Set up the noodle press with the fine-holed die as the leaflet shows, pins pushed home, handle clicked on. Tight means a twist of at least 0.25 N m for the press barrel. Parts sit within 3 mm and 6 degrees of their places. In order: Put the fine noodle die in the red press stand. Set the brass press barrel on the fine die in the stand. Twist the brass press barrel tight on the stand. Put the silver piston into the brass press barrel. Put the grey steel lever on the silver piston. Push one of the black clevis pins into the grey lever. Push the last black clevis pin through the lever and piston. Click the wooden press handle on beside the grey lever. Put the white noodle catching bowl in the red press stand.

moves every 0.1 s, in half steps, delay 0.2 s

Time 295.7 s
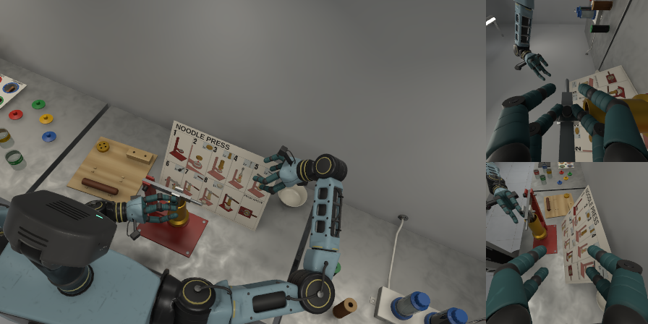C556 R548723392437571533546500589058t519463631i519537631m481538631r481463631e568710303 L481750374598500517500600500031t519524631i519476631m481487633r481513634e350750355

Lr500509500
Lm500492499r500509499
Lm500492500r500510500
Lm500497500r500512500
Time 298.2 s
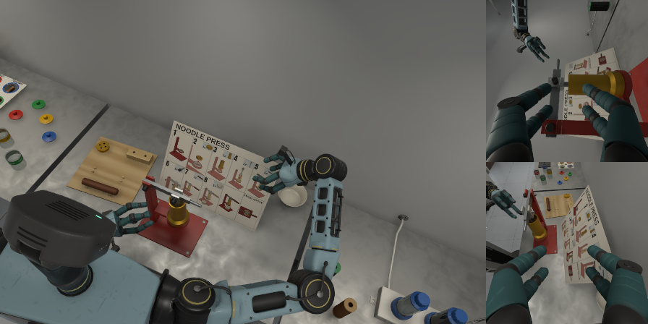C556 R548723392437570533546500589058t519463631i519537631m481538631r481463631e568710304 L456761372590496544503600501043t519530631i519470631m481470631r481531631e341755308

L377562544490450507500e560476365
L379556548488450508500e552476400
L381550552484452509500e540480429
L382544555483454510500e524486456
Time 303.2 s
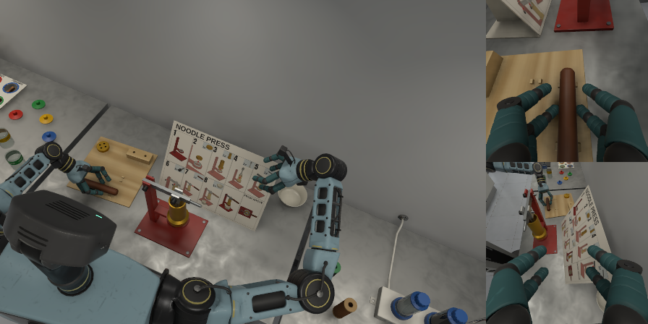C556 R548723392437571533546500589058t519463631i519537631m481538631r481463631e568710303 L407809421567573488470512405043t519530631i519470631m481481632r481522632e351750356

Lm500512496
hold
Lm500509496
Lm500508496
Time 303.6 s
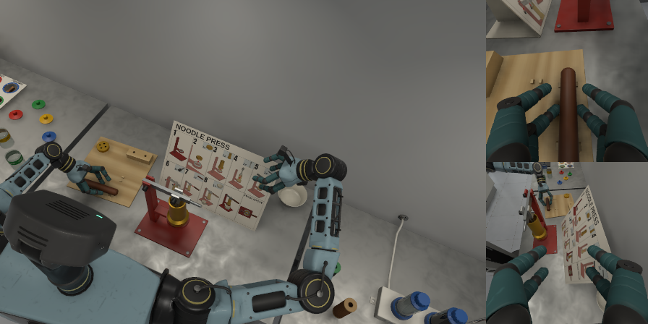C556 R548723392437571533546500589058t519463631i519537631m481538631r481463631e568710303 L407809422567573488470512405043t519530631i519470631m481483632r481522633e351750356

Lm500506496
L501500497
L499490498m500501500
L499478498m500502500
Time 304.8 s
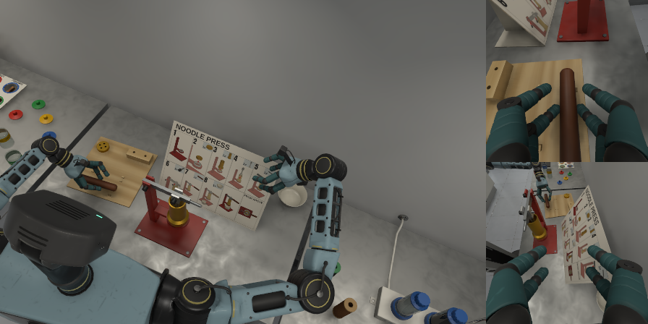C556 R548723392437571533546500589058t519463631i519537631m481538631r481463631e568710303 L407799421567573488470512405043t519530631i519470631m481484632r481523634e347747355

hold
hold
R497500484505500496500t500505500i500495500m500495500r500505500 L517478503500502500500
R498502470509500491500 L538456507499504503500
R499504454516500486500t500505500i500495500m500495500r500505500 L563428513
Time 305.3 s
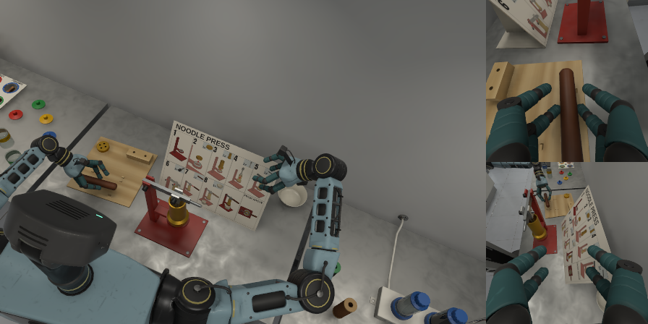C556 R548723392437571533546500589058t519463631i519537631m481538631r481463631e568710303 L407799421567573488470512405043t519530631i519470631m481484632r481523635e348747356

R499506444521500484500t500505500i500495500m500495500r500505500 L582410516498506505500
R497508435523500483500t500505500i500495500m500495500r500505500 L592400515497506503500
R496510434524500480500t500505500i500495500m500495500r500505500 L599396515499506503500
R496510434524500480500t500505500i500495500m500495500r500505500 L603398509499506503500
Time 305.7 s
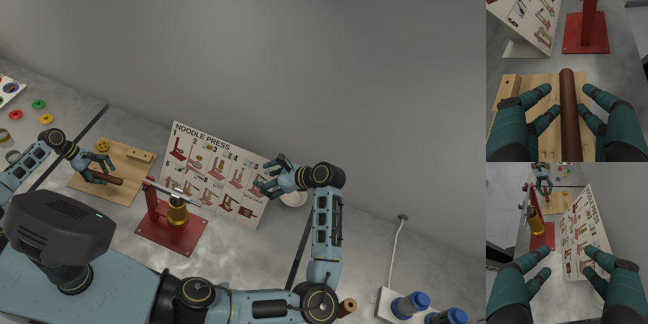C556 R548724386443572539546489588046t519470631i519532631m481532631r481469631e569705289 L418788424566574485467510406043t519530631i519470631m481484632r481523635e352745362

R497510435526498480500t500505500i500495500m500495500r500504500 L605400503499506503500
R498512437527498481500t500505500i500495500m500495500r500505500 L608402497501506502500
R501512438528498483500t500505500i500495500m500495500r500504500 L610406492501506502500
R501514443528498483500t500505500i500495500m500495500r500504500 L613410484503506501500
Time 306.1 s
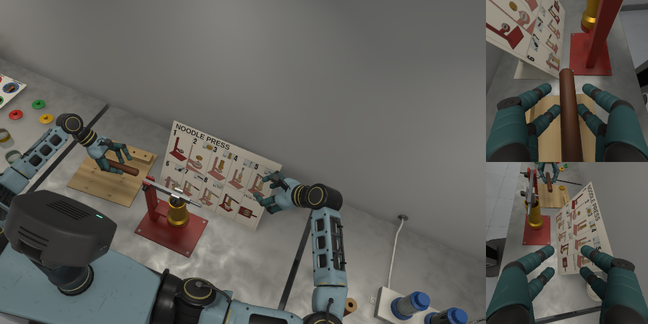C556 R548726376451571550544472585034t519476631i519526631m481526631r481474631e565694271 L434772426564575482464509407043t519530631i519470631m481484632r481523635e362742371

R502514446528498483500t500505500i500495500m500495500r500504500 L616414476
R500516452529496482500t500505500i500495500m500495500r500504500 L618420469503504501500
R498516452530496484500t500505500i500495500m500495500r500504500 L619426462504504500500e575468530
R498518457530496484500t500505500i500495500m500495500r500504500 L620432455e572468524
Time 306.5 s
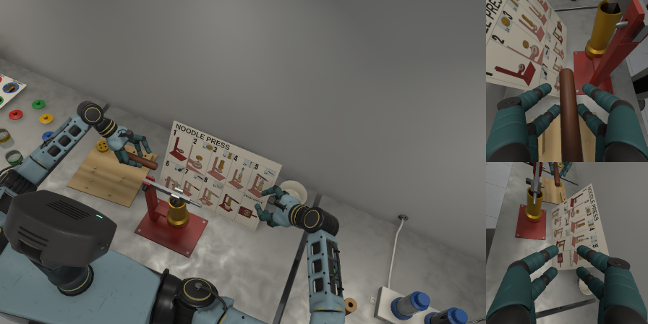C556 R549728368457567560540454580022t519482631i519520631m481521631r481478631e558688257 L453758423562576481461509408043t519530631i519470631m481484632r481523635e374738377

R499518459528496485500t500505500i500495500m500495500r500504500 L619438448505504498500
R498520461529496487500t500505500i500495500m500495500r500504500 L619444442
R497522464529496487500t500505500i500495500m500495500r500504500 L618450436506504495500
R495524465529494487500t500505500i500495500m500495500r500504500 L617458428506504495500
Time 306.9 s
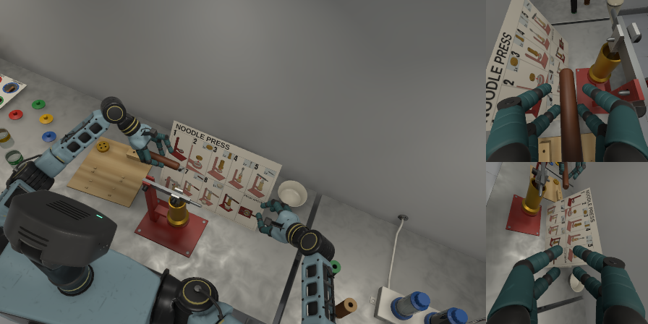C556 R549731361461560570534438571011t519488631i519515631m481515631r481483631e551689248 L472747417561577481459511409043t519530631i519470631m481484632r481523635e386733381

R496524467531494486500t500505500i500495500m500495500r500504500e464556455 L614464422508502494500
R495524469531494486500t500504500i500495500m500495500r500499500e462566456 L614472416508502494500
R491526471531494486500i500495500m500495500e464572464 L611476411508502494500
R489530474530494489500i500498499m500498499r500501500 L607484406510502493500
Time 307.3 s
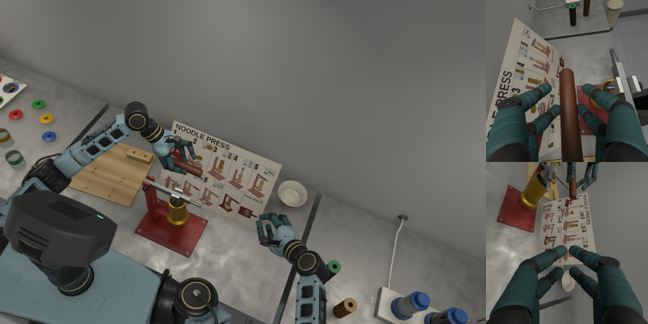C556 R550735356463550578527425560000t519494631i519509631m481509631r481487631e545697240 L492741406563576483458515411043t519530631i519470631m481484632r481523635e398731380

R488532477530494489500t500509496i500487494m500488494r500514495 L602492401510502493500
R486534478530494489500t500505498i500495497m500496498r500507498 L598500397511502491500
R484534479530494489500i500495498r500504499 L594506392512502488500
R482536480530494489500 L584516385514502487500
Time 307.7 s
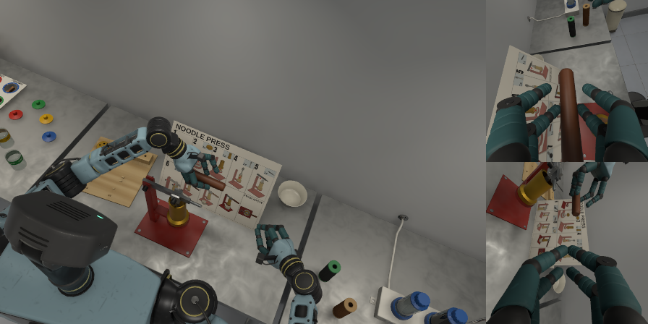C556 R548740352464538585520414547000t519496631i519507631m481503629r481491630e539708235 L510739391564575486457520412043t519530631i519470631m481484632r481523635e409730378

R483536481531494491500i500495498 L570526383515502484500
R484532483529494491500t500503498e469552494 L539536397515504484500
R485526487523496492500e479532496 L507540418514506483500
R488518492515498493500e490512498 L490530448509506487500
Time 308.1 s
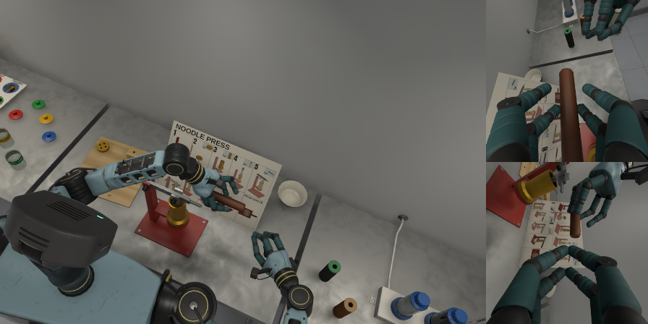C556 R546745349463525589513406532000t519496631i519508631m481504630r481490630e532719233 L524741374569572491458530415043t519530631i519470631m481484632r481523635e415734373

Rt500503499 L488518473
Ri500496498
Rt500502499
hold
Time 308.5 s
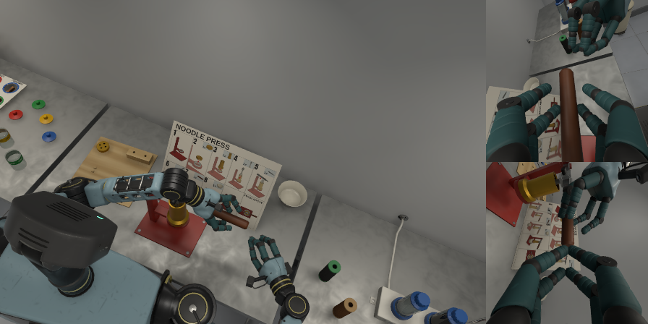C556 R545748348462518591510403524000t519495631i519508631m481504630r481490630e531720232 L523746365573568493458537417043t519530631i519470631m481484632r481523635e412739371

hold
R497498497
hold
hold
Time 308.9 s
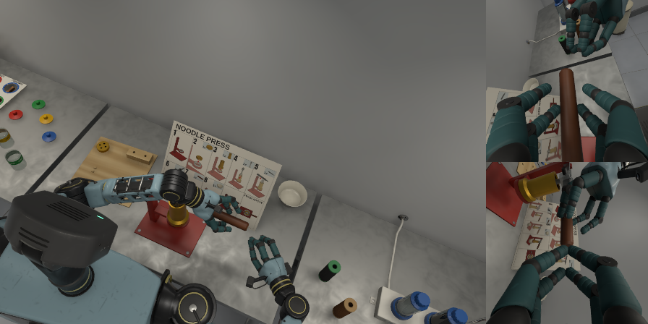C556 R545748348462518591510403524000t519495631i519508631m481504630r481490630e531720232 L524746365573568493457537417043t519530631i519470631m481484632r481523635e412739371

R495498498 L496498500
hold
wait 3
R492500512 L491500504501500502500
R488504527 L486502508
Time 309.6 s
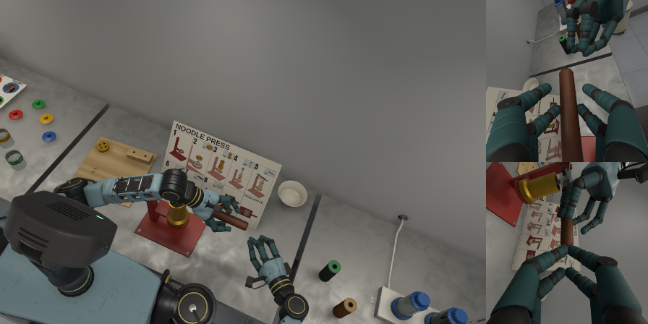C556 R545748348462519591510403524000t519495631i519508631m481504630r481490630e531720232 L523746365573568493457537417043t519530631i519470631m481484632r481523635e412739371

R480510544501498502500i500497498 L479502512
R476512555499498503500 L476500511
R473512558 L472500510
R469510553 L466498511
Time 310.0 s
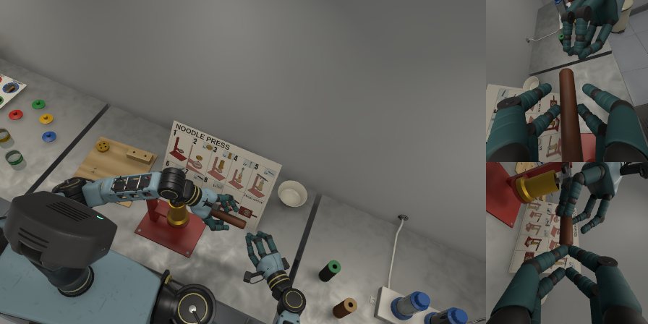C556 R542750354461518590511403524000t519495631i519508630m481504630r481490630e535722235 L521747367573568493457537418043t519530631i519470631m481484632r481523635e410739372

R465508544t500502499 L462498513
R464504536 L458498514
R466502526 L460498514
R471500519 L466498513
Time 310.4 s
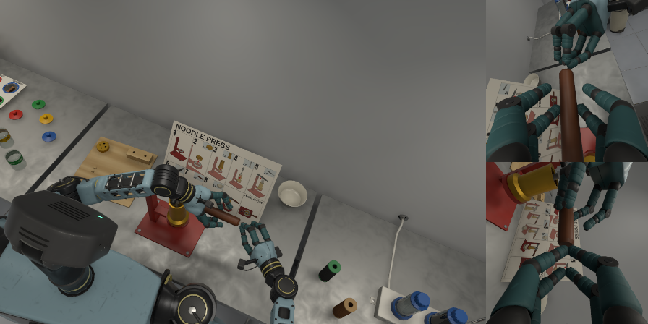C556 R538751362461518590511404524000t519495631i519508630m481504630r481490630e542723240 L516747369573568493457537418043t519530631i519470631m481484632r481523635e405740373

R481500511 L477498508
hold
hold
hold
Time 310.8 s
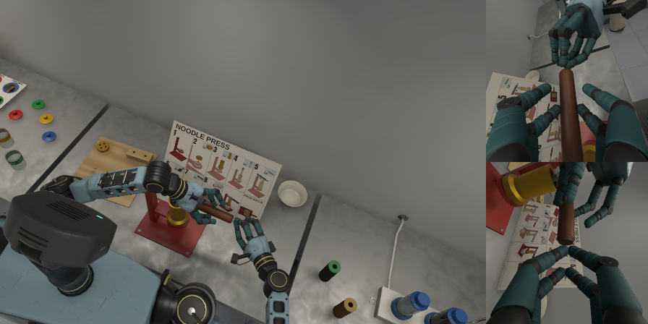C556 R534752365461518590511404524000t519495631i519508630m481504630r481490630e543723242 L512747371573568493457537418043t519530631i519470631m481484632r481523635e402741374

hold
hold
hold
R498500501
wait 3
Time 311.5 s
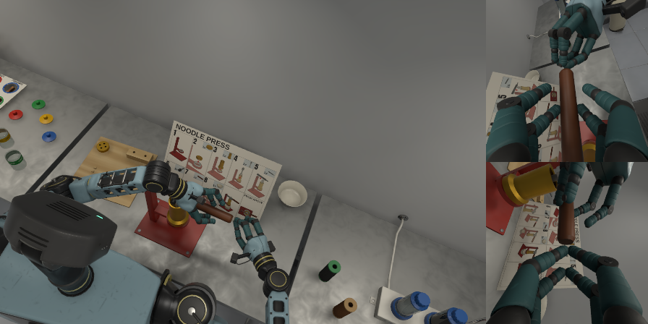C556 R534752365461518590511404524000t519495631i519508630m481504630r481490630e544723242 L512747371573568493457537418043t519530631i519470631m481484632r481523635e402741374

hold
R491498500
R487498501t500501499
R484498503 L495498498
R483498506 L493498499
R481498506
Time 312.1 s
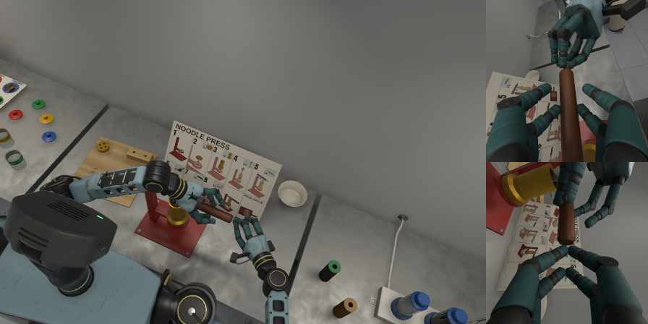C556 R534752366461518590511404524000t519495631i519508630m481504630r481490630e544723242 L512747371573568493457537418043t519530631i519470631m481484632r481523635e402741374

R479498507t500512494i500482491m500484491r500517492 L494500501
R475498507t500522487i500468478m500470479r500531480
R471496509t500527481i500462469m500465470r500537471 L493498499
R471496509t500526482i500463471r500536472
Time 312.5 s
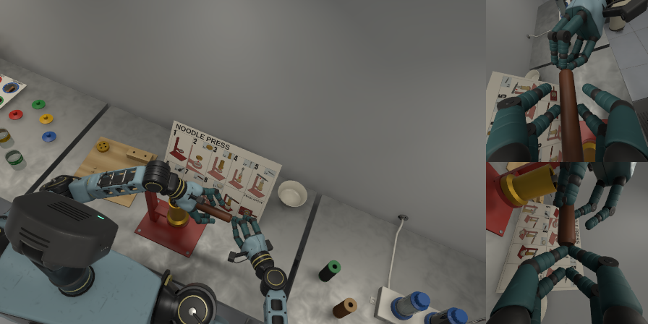C556 R533752366462518590511404524000t518496630i519507629m481503629r481492630e545723243 L511747371572569493457537418043t519530631i519470631m481484631r481523635e401741374

Rm500466471
R473498508500498500500
Ri500463471
Ri500462471
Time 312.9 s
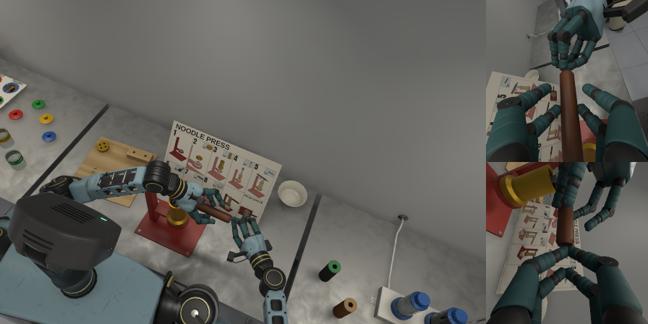C556 R532752366462518591512404524000t518497629i519506629m481502629r481493629e545723243 L511747371572569493457537418043t519530631i519470631m481484631r481523635e400741374

hold
R477498508 L494498501
R490498502
R505498496 L496498500
R517496490 L497498499
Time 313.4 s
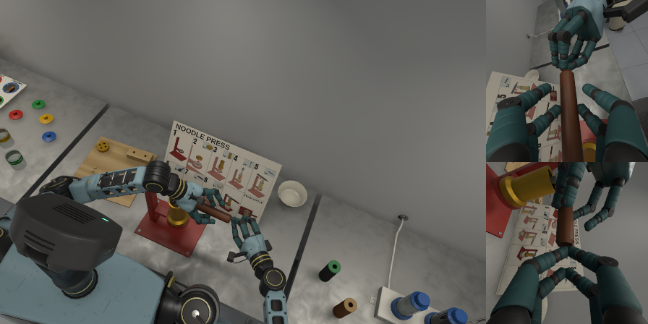C556 R532752366461518591513404524000t518497629i519506629m481502629r481493629e545724243 L511747371572569493457537418043t519530631i519470631m481484631r481523635e400742374

R529496481e488496488 L503498497
R541496469r500535472e480494480 L506498495e512490503
R545496458e474494477 L510500493
R535496465
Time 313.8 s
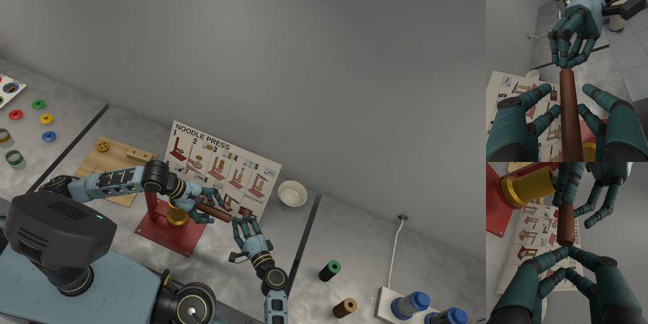C556 R534752365461518590511404525000t518497629i519506630m481502629r481493629e543723241 L511747371573568493457537417043t519530631i519470631m481484631r481523635e401741374

hold
hold
Rt500523484i500465473m500469474r500532475
Rt500518489i500472481m500477482r500525483
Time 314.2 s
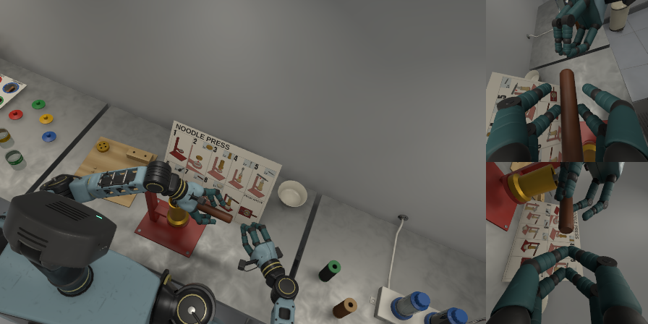C556 R540751360461518590512404524000t518497629i519506630m481502629r481493629e540723239 L512747371573568493457537417043t519530631i519470631m481484631r481523635e402740374

Rt500512493i500481488m500485489r500516490
Rt500505498i500490495m500494496r500506496
Rt500499500i500500499m500503500r500497500
Rt500499500r500497500 L497498497
Rm500503500 L491498500
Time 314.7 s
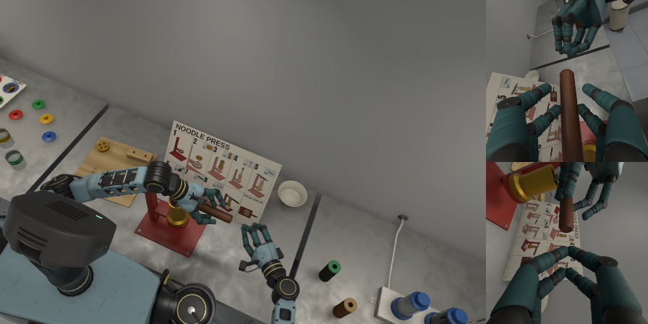C556 R540751360461518590512404524000t518495630i519507630m481504629r481491629e540723239 L512747371573569493457537418043t519530631i519470631m481484631r481523635e402740374

Rm500501500r500499500 L489498500
Rt500498501i500503501m500503502r500497502
Rr500498502
Ri500502502m500501502r500499502
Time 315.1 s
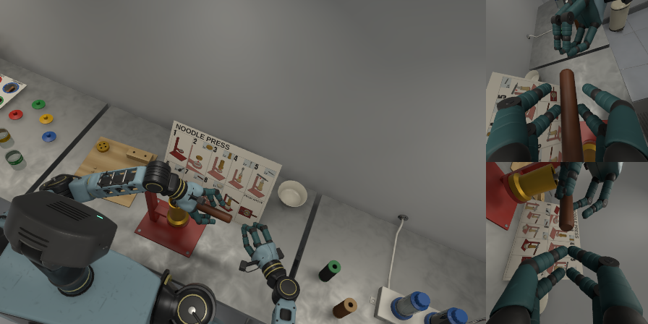C556 R540751360461518590512404524000t518494630i519509630m481506629r481489629e540723239 L511747371573568493457537418043t519530631i519470631m481484631r481523635e401741374

Ri500500501m500499501r500502501
Rt500501500m500498500r500503500
Ri500497500m500497500r500504500
Rt500498500i500496500m500501500r500504500 Lm500490500r500514500
Rr500504500 Lm500491499r500515500
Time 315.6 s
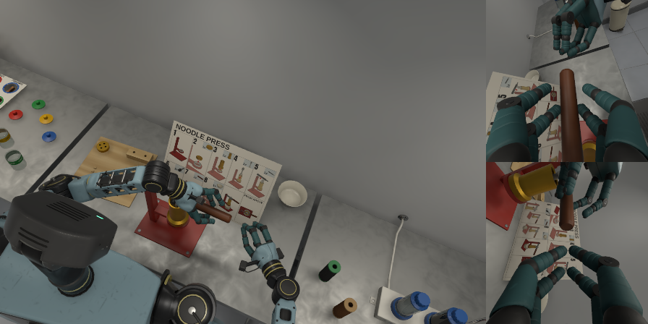C556 R540751360461518590512404524000t518493631i519510631m481507631r481490631e540723239 L511747371573568493457537418043t519530631i519470631m481484631r481523635e401741374

Rt500499500i500498500m500501500 Lr500516500
Rt500511495i500485492m500484492r500515492 Lm500490499r500509498
Rt500521488i500471480m500469480r500529480 Lm500494501r500502498
Rt500527482i500464469m500461468r500536469 Lm500496501
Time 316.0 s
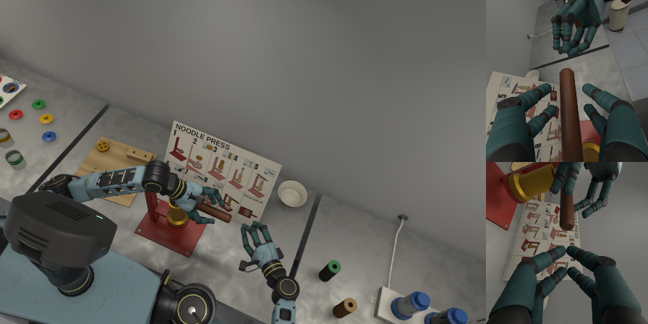C556 R540751360461518590512404524000t518493630i519506631m481507631r481494631e540723239 L511747371573568493457537418043t519530631i519470631m481475630r481538634e401741374

Rt500520487i500471477m500469476r500529477 Lm500499501r500497498
Rt500513492i500479485m500477484r500521485
Rt500507496i500488492m500486491r500512492 Lm500501500
Rt500500499i500498498m500496498r500503498
Rt500497501i500502500m500501500r500499500
Ri500502500m500501500r500499500
hold
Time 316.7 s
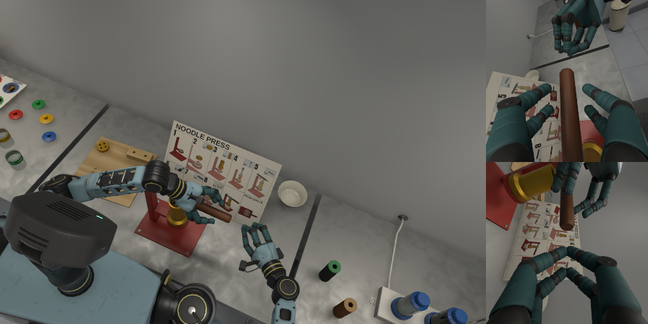C556 R540751360461518590512404524000t518494629i519506629m481505629r481493630e540723239 L511747371573568493457537418043t519530631i519470631m481471631r481536632e401741374

Rt500505498i500493497m500493496r500507496
Rt500516491i500477486m500477485r500523485
Rt500524484i500466473m500467472r500534473
R499496494t500521486i500470476m500470475r500530476 Lt500505500i500495500m500494500r500499500
R511494475t500507494i500484488m500485488r500516488 L493494499
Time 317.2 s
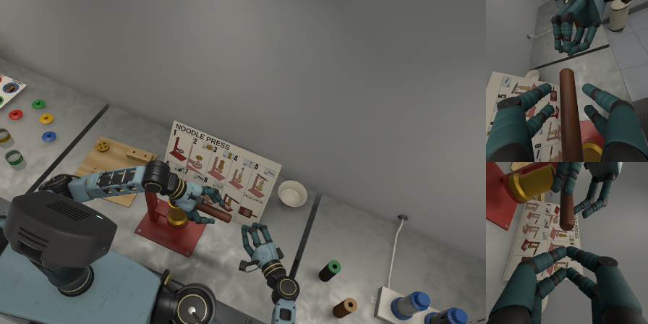C556 R540751360461518590512404524000t518495628i519505628m481504628r481494628e540723239 L511747371573568493457537418043t519530631i519470631m481471631r481535632e401741374

R524492456498502496500t500484502i500512501m500514501r500488501 L488488499i500496500
R543492435490504487500t500470504i500532504m500533504r500469504 L482480499
R561494426478508475500t500470503i500533504m500534504r500468504 L478474499
R581498431461514456500t500481502i500524503m500524503r500476503 L478470499
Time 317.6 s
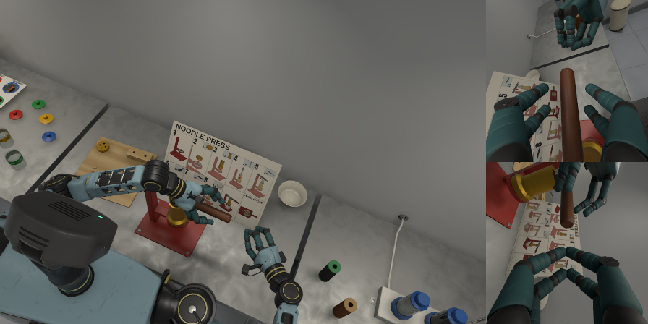C556 R544750354462520590510404526015t518482630i519513629m481514629r481486629e536721236 L510745371573568493457537418052t519534631i519466631m481466631r481535632e400740375

R599498447445518441500t500494500i500510500m500510500r500490500 L476470500
R615496472437520434500i500503500m500502500r500498500 L477470502
R622492502437520432500t500501500i500500499r500501500 L477468502
R618490539443516436500t500502500i500499500m500499500e584336598 L480462500
